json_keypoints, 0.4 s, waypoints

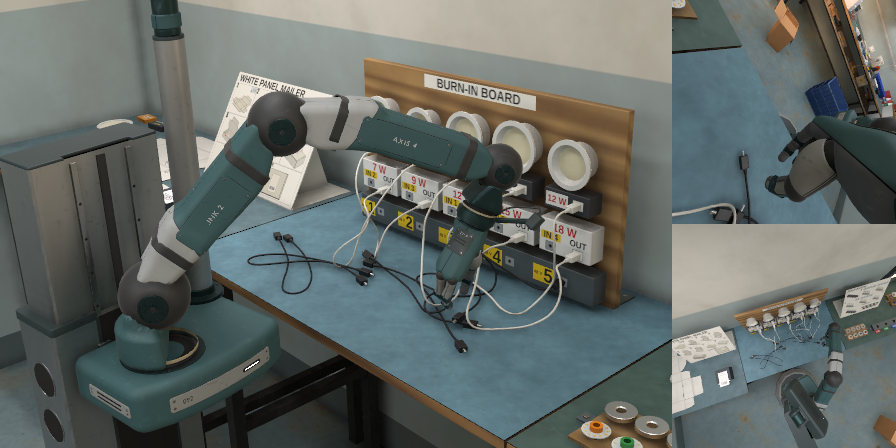R 364 393 109, -28 31 -91, -6 -95 -31, 14, tips 15 26 124, 15 67 125, 6 44 74. Base. Camera 1169 -713 802, -65 66 -38, 73 68 -5
{"arm": {"points": [398.0, 355.3, 217.6, 364.9, 409.0, 114.1, 362.9, 376.4, 103.6], "thumb": [15.4, 26.1, 124.3], "index": [15.2, 67.1, 125.2], "middle": [6.2, 43.6, 74.2]}, "base": [0.0, 0.0, 0.000]}

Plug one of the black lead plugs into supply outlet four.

{"arm": {"points": [387.4, 391.3, 196.2, 379.1, 415.1, 77.7, 364.1, 384.3, 77.5], "thumb": [15.4, 26.4, 124.7], "index": [15.0, 67.5, 125.2], "middle": [6.1, 43.6, 74.2]}}
